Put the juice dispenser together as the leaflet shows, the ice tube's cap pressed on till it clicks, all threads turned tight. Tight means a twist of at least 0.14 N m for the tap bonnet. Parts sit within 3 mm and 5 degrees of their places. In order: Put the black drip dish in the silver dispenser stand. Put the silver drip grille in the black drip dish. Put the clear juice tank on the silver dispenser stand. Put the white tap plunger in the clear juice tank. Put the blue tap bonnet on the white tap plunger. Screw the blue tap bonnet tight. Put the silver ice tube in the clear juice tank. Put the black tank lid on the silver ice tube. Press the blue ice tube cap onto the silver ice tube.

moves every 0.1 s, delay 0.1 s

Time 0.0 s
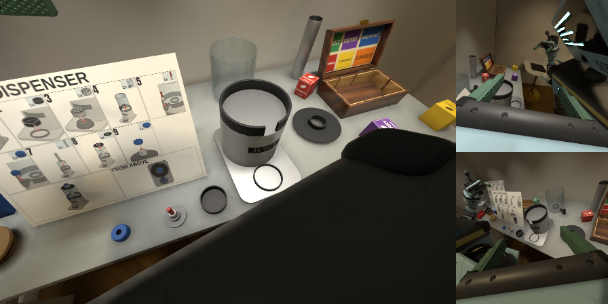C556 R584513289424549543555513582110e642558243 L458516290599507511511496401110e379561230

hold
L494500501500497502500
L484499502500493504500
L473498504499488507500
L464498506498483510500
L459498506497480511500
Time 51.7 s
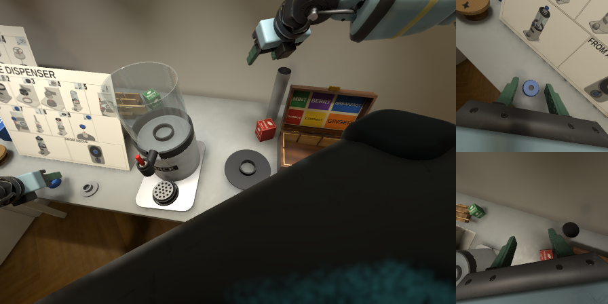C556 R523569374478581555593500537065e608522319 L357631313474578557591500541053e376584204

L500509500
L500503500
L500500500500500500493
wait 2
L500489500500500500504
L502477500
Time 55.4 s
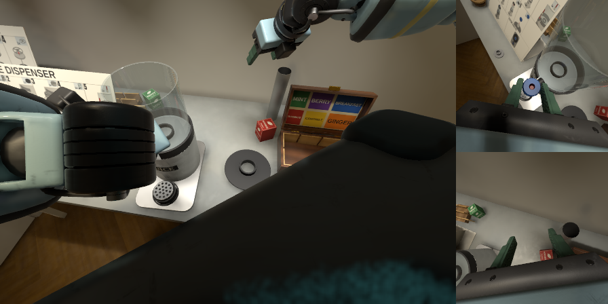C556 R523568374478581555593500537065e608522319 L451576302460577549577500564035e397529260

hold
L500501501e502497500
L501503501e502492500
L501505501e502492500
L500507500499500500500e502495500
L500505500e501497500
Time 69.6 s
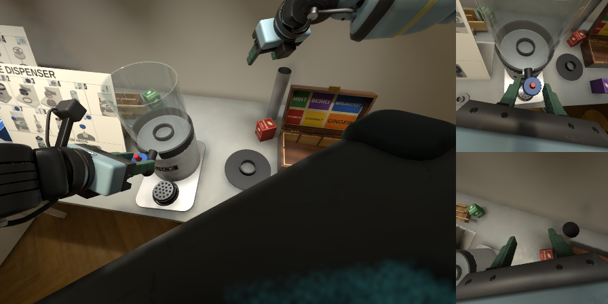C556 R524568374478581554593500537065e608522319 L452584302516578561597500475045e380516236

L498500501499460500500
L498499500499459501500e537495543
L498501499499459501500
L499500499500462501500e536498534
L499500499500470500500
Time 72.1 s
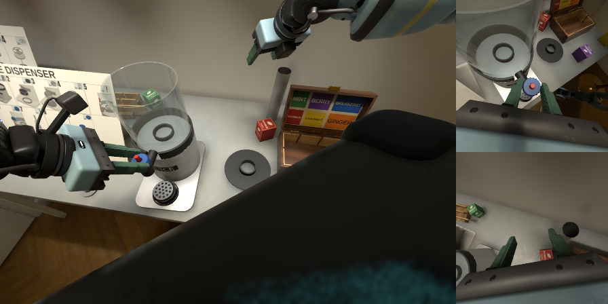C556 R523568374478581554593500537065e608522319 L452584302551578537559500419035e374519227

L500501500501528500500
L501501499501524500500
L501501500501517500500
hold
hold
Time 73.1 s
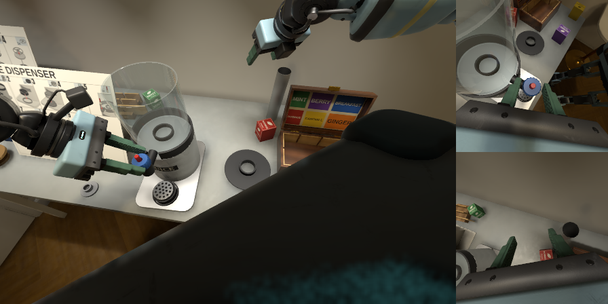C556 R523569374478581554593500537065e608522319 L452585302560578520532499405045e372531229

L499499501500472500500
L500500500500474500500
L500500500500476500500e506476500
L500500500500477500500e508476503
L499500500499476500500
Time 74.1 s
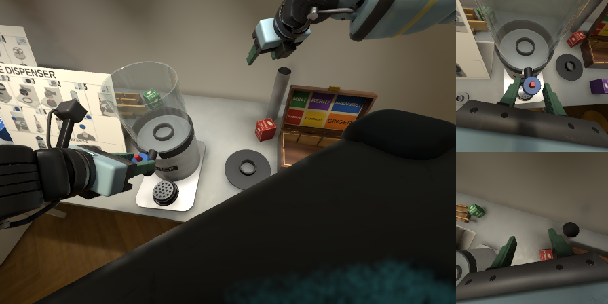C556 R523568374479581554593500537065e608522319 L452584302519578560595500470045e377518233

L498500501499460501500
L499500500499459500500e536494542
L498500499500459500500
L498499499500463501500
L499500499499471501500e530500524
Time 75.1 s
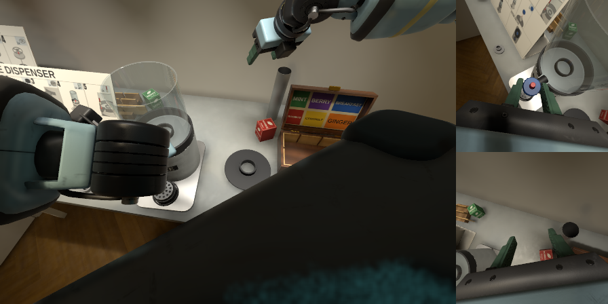C556 R523568374478581554593500537065e608522318 L451584302460578549578500563035e400517259

L501501500500533500500e470499473
L501501500499538500500
L502502500499540500500e462503460
L502502500500540499500
L502502499500539499500e471503459
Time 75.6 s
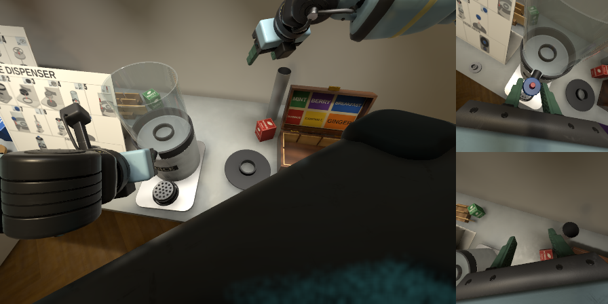C556 R523569374478581554593500537065e608522319 L452584303493578563599500511035e385518245

L502502499500537500500e481495467
Re499498500 L501502499499532500500e491489476
L501502499499528499500
L501502499500525499500
L501501500500523500500
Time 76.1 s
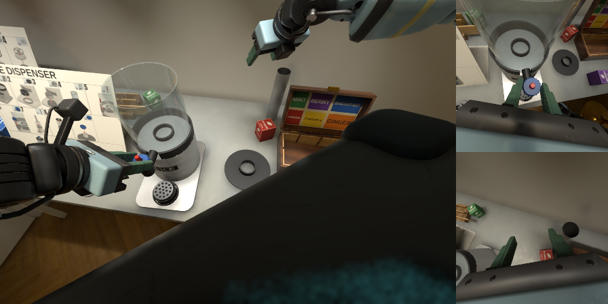C556 R523569374478581554593500537065e608522319 L452585303535578552583500444035e375515228

L500501501500522500500
L500501501500521500500e492522499
L500501501501522500500e490538501
L500501500501527500500e492547505
L500501500501530500500e498542511
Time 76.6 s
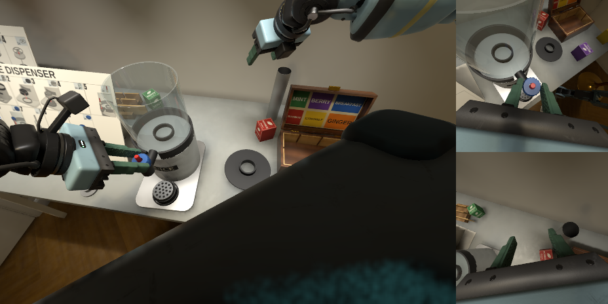C556 R523568374478581554593500537065e608521319 L452584302553578532552500415035e372529228

L500501500501527500500
L501501500501522500500
L501501500501514500500
hold
hold
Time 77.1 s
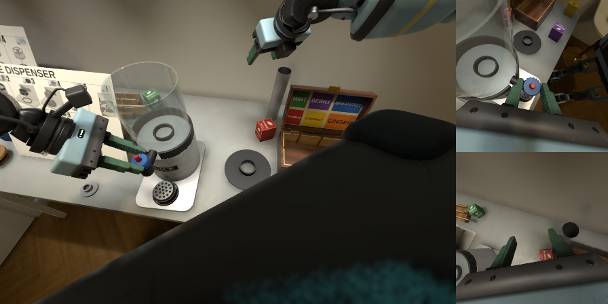C556 R523568374478581554593500537065e608521318 L452584302562578509515499401035e374537233

L501501501501492500510
L501501501500482500500
L500500501500475500500e495480485
L499499501500471500500e500460487
L500499501500471500500e506449492
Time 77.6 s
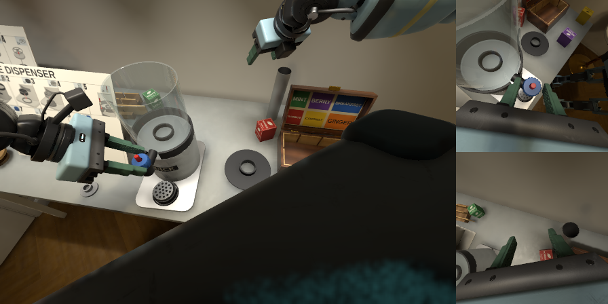C556 R523568374478581554593500537065e608521318 L453585302557578527543500410045e372527228

L500500501500474500500e510456497
L499500500500477500500
L499501499499478500500e507486503
L499500500499478500500
L499501501499476500500
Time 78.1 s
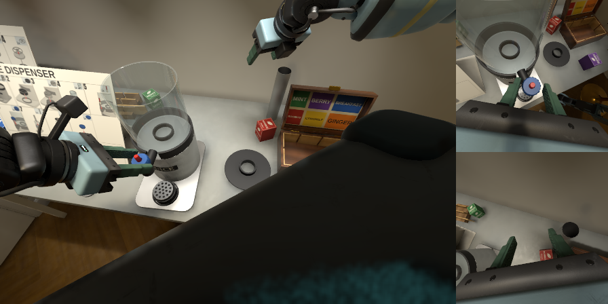C556 R523568374478581554593500537065e608521319 L452585302539578549579500438045e376513228

L499500501500475500500
L499499501500472500500
L498500501500466500500e516501528
L498500501500462501500
L498500501500460501500
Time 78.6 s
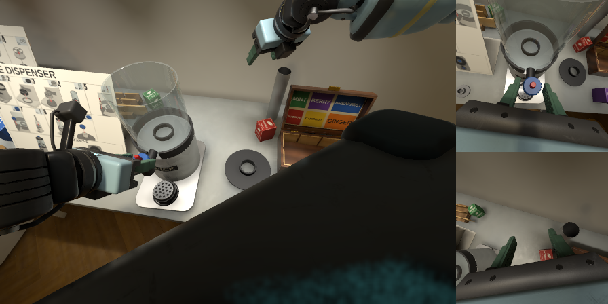C556 R523568374479581554593500537065e608521319 L452584303507578562599500489045e383515240

L498500500500459500500e537494541
L498500500500458500500
L499499499499462501500
L499500498499470501500
L499500499500480500487
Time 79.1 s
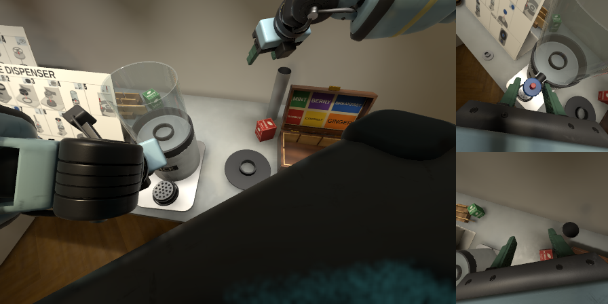C556 R523568374479581554593500537065e608521318 L451584303467578553585500553045e398514256

hold
L500500500500502500500
L500501500499513500494e491496492
L501501500499523500500
L501501500500532500500
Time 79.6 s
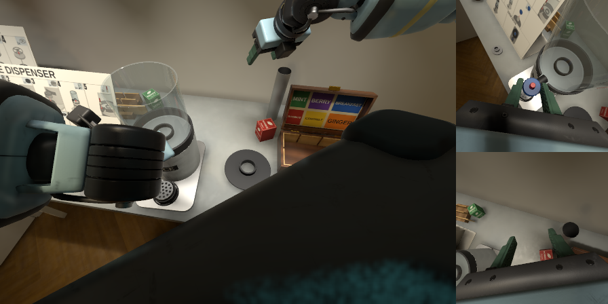C556 R523569374478581554593500537065e608521319 L451584303464578552582500557035e398515256

L501501500500538500500e465503467
L501502500500540500500
L502502500500540500500e465505459
L502502499499540500500
L502502499499538500500e479499465
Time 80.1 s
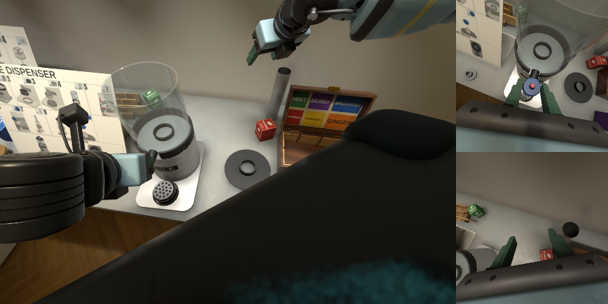C556 R523569374478581554593500537065e608522319 L452584303507577563599500489035e380517237

L501502499500532499500e491489475
L501502499500527499500
L501501500499525500500
L501501500499522500500
L500501500500520500500e497506498
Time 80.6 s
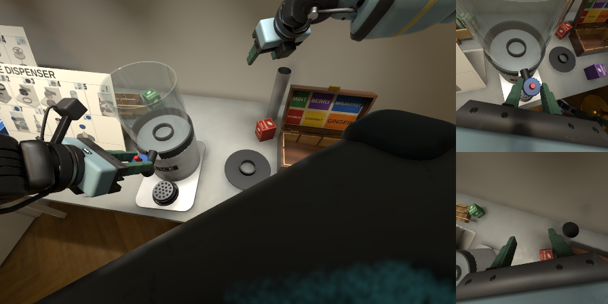C556 R523568374478581554593500537065e608521318 L452584302539578549578500438035e377511228

L500501500501519500500e490525498
L500501501501520500500e487536498
L500501500501524500500e490544503
L500501500501529500500e494548508
L500501500501529500500e499539511
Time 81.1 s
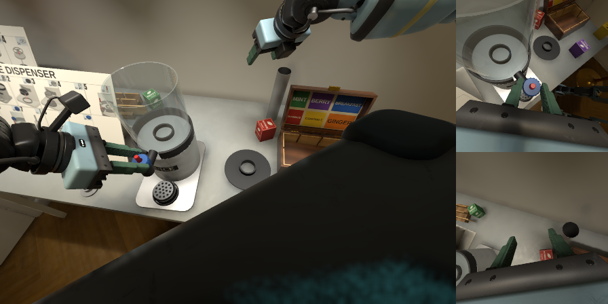C556 R523569374478581554593500537065e608522319 L452585302555578529546500411035e372530229

L501501500501524499500
L501501500501517499500
L501501500501509500500
hold
hold
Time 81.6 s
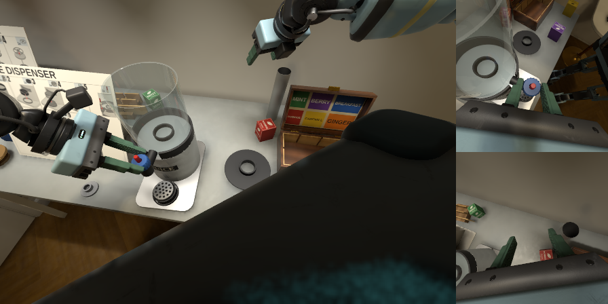C556 R523569374478581554593500537065e608522319 L452585302562578510515500401035e374537233

L501500501500491500510
L501501502500482500500
L500501501500476500500e495482486
L499500501500472500500e499463487
L499499501500471500500e506453493
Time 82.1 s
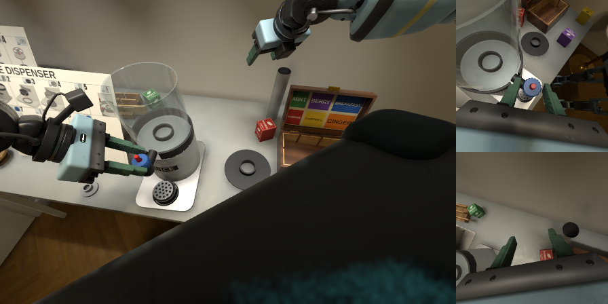C556 R523569374478581554593500537065e608521319 L453585302557578527543500410045e372528228

L500499501500474500500e510457498
L500501500499478500500
L499499500499479500500e505485501
L498502499499477500500
L499500500500476500500
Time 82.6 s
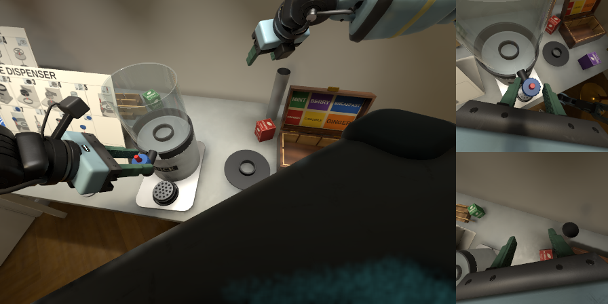C556 R523569374479581554593500537065e608522319 L452585302539578549578500438045e376515228

L499499501500475501500
L499500501500472500500
L499500502500467500500e514501527
L498500501500462500500
L498499501500460501500e531496542
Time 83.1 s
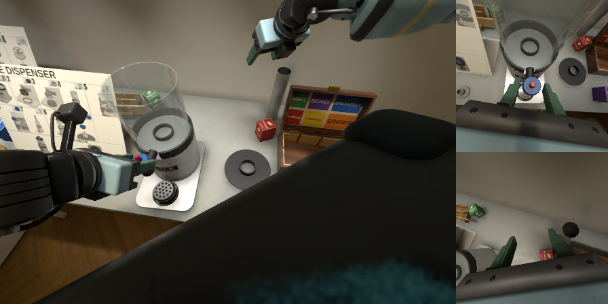C556 R523569374479581554593500537065e608521319 L452585303508578562599500487045e382517240

L498500500499459500500e536494542
L498500499499459500500
L498500499500462501500
L499500499500469501500e529499525
L500500499499479500487
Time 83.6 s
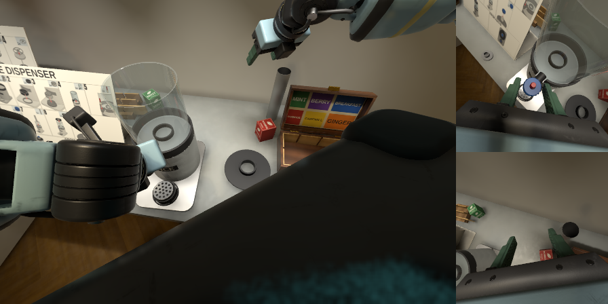C556 R523569374479581554593500537065e608521319 L451584303464578552582500557045e400516259

L500500499499490500500
L499501500500501500500
L499501500500512500495
L500501500500522500500
L501501500500531500500e472498475
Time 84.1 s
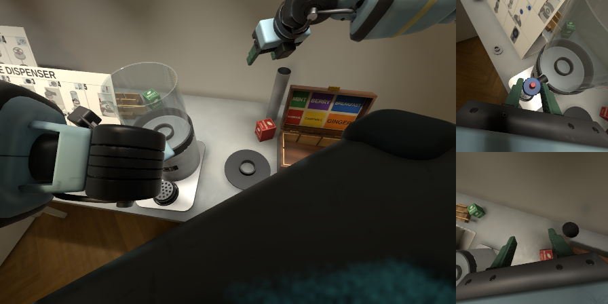C556 R523569374478581554593500537065e608522319 L451584303464578551582500558035e398516257

L501501500500537500500
L502502500500540500500e463504462
L502502500500541499500
L502502500499540499500e469505459
Re500500500 L502502499499538500500e479498465
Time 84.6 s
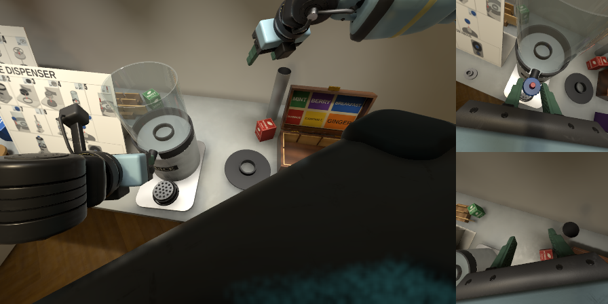C556 R523569374478581554593500537065e608521319 L452584303506577563600500490035e380517237

L502502499500533500500e489489474
L501502499500528499500
L501501500499525500500e501486491
L501501500500522500500
L500501501500520500500
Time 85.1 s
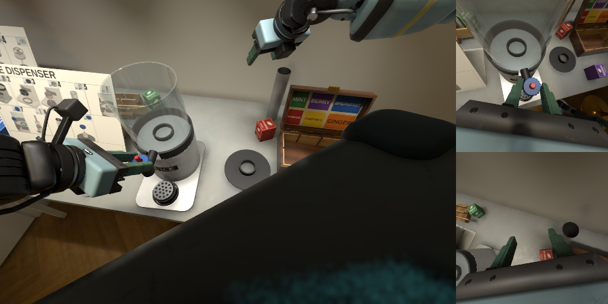C556 R523569374478581554593500537065e608522319 L452585302538578549579500438035e377512228

L500501501501520500500e492519498
L500501501501521500500e488534500
L500501501501525500500e489545503
L500501500501529500500e493548507
L500501500501528500500
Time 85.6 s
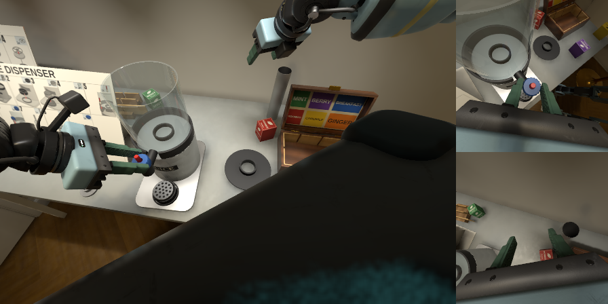C556 R523568374478581554593500537065e608521318 L452585302556578528546500411035e372529229

L501501500501524500500
L501501500501518500500
hold
hold
hold
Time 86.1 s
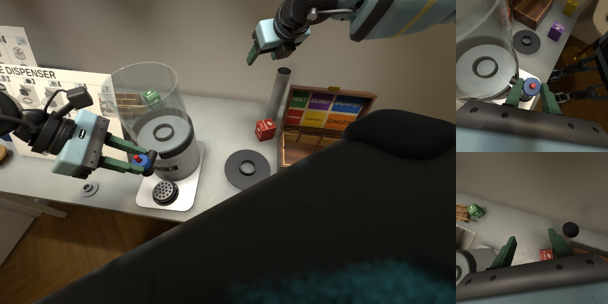C556 R523569374478581554593500537065e608522319 L452585302562578510516500401035e374535233

L501500501500492500510
L501500501500483500500
L500500501500477500500e495483486
L499501501500473500500
L500500501500472500500
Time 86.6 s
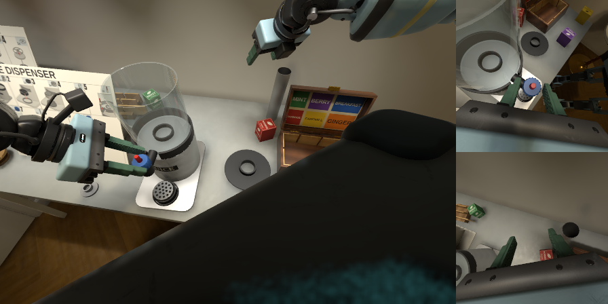C556 R523568374478581554593500537065e608522319 L452585302557578526542500409045e372529228

L500499500500474500500
L499500500500477500500e505476499
L499501500499478500500e507479503
L500500500499476500500
L500500501499475500500
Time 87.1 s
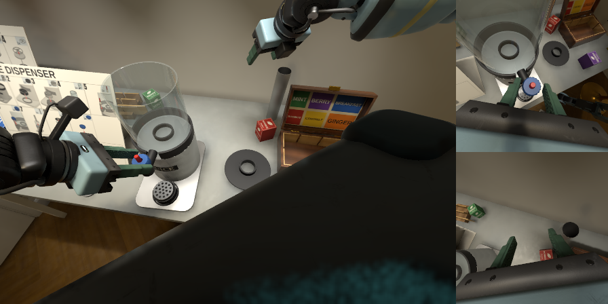C556 R523569374478581554593500537065e608521319 L452585302539578549578500437045e375518228

L499501501500474500500e506502514
L498500501500471500500
L498499501500466500500
L498499501500462501500e523498537
L498500501500460501500
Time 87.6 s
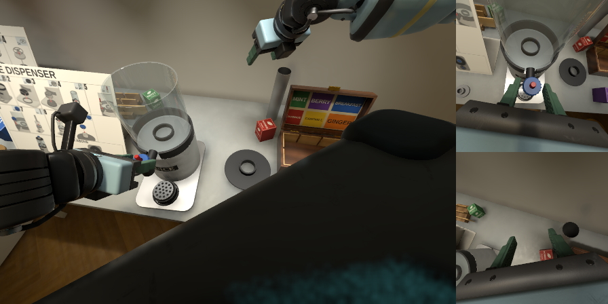C556 R523569374479581554593500537065e608522319 L452585303512578562598500481045e378520236

L499500500500459500500e537495543
L498501499499458500500
L498499499499462501500
L499500499500470501500e530501525
L500501499500480500487
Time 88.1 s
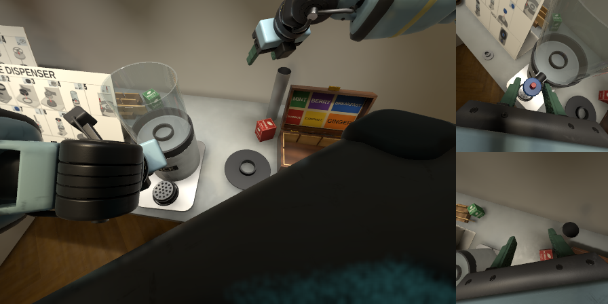C556 R523569374479581554593500537065e608521319 L451584302464578552582500558045e400519259

hold
L499500500499502500500
L499500500500513500495
L500500501500523500500
L501501501500532500500e472495474
